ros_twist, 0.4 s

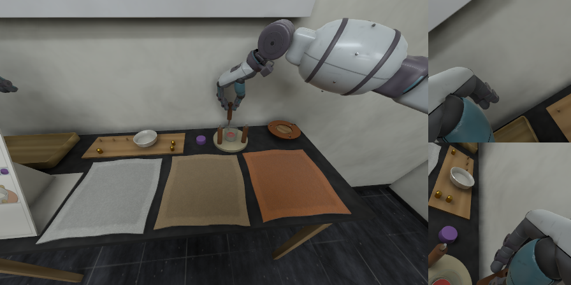R 779 -117 142, 15 -7 -99, 46 89 1, 9, tips 22 42 153, 30 70 154, 6 73 155. L 659 557 259, 0 0 -100, -100 0 0, 119, tips 21 13 152, 30 -130 154, 6 -130 154. Base. Head -5 42. Camera 261 -7 415, 74 -6 -67, -9 -100 0

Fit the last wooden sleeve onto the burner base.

right_twist: {linear: {x: 0.001, y: 0.000, z: -0.023}, angular: {x: 0.00, y: 0.00, z: 0.00}}
right_gripper: {position: 0.000}
right_thumb: {thumb_x: 0.000, thumb_y: 0.000, thumb_z: 0.000}
right_index: {index_x: 0.000, index_y: 0.000, index_z: 0.000}
right_middle: {middle_x: 0.000, middle_y: 0.000, middle_z: 0.000}
left_twist: {linear: {x: 0.000, y: 0.000, z: 0.000}, angular: {x: 0.00, y: 0.00, z: 0.00}}
left_gripper: {position: 0.119}
left_thumb: {thumb_x: 0.000, thumb_y: 0.000, thumb_z: 0.000}
left_index: {index_x: 0.000, index_y: 0.000, index_z: 0.000}
left_middle: {middle_x: 0.000, middle_y: 0.000, middle_z: 0.000}
cmd_vel: {linear: {x: 0.000, y: 0.000}, angular: {z: 0.000}}
head: {pan: 0.00, tilt: 0.00}
